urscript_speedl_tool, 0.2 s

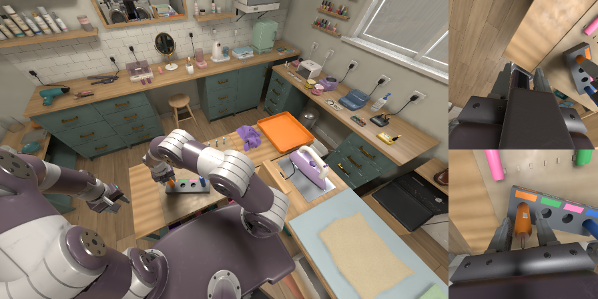R -296 752 335, 0 100 0, 90 0 44, 44. L -438 650 180, 0 100 -1, 66 1 76, 44. Base. Camera 868, 0 81 59, 100 0 0

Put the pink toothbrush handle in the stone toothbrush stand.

speedl(in_tool([-0.090, 0.016, -0.031, -0.02, -0.01, 0.09]), a=5) # right
rq_move(135) # right
speedl(in_tool([0.132, 0.228, 0.066, 0.00, -0.01, 0.45]), a=5) # left
rq_move(136) # left
set_base([0.000, 0.000, 0.00])
